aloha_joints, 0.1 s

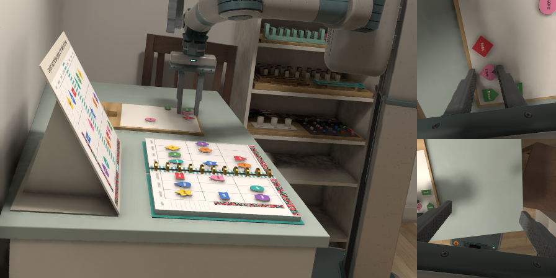R joints 100 16 -87 87 -81 96 -108, 625 -17 231, 0 0 -100, 0 -100 0, 128. L joints 95 46 -111 118 84 -73 -5, 522 233 25, 0 0 -100, 98 22 0, 39. Torso joints 680. Base. Camera 300 2033 478, 8 -96 -28, -99 -12 11
[1.650, 0.805, -1.938, 2.061, 1.470, -1.272, -0.091, 0.31, 1.749, 0.276, -1.521, 1.515, -1.406, 1.678, -1.889, 1.00, 0.680, 0.000, 0.000, 0.000]

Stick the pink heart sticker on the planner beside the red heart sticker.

[1.645, 0.803, -1.939, 2.060, 1.463, -1.269, -0.088, 0.31, 1.750, 0.276, -1.521, 1.515, -1.406, 1.678, -1.889, 1.00, 0.680, 0.000, 0.000, 0.000]
